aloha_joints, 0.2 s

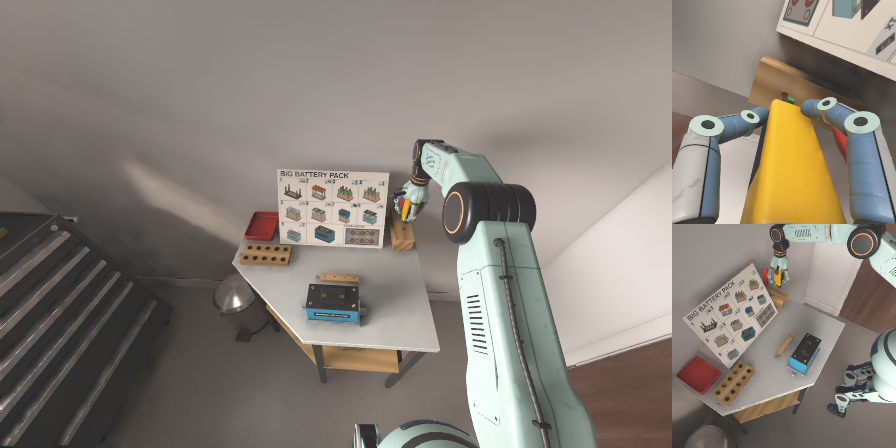R joints 1 55 48 -1 70 6, 676 -14 157, 2 -1 -100, 99 -12 2, 40, tips 0 -26 145, 30 10 145, -22 15 145. Torso joints 308. Base. Camera 50 215 741, 69 5 -72, 7 -100 0
[0.016, 0.968, 0.841, -0.014, 1.221, 0.107, 0.28, 0.000, -0.026, 0.145, 0.030, 0.010, 0.145, -0.022, 0.015, 0.145, 0.308, 0.000, 0.000, 0.000]

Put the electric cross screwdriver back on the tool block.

[0.017, 0.969, 0.850, -0.015, 1.211, 0.107, 0.18, 0.000, -0.006, 0.137, 0.000, -0.003, 0.131, 0.006, -0.001, 0.128, 0.308, 0.000, 0.000, 0.000]
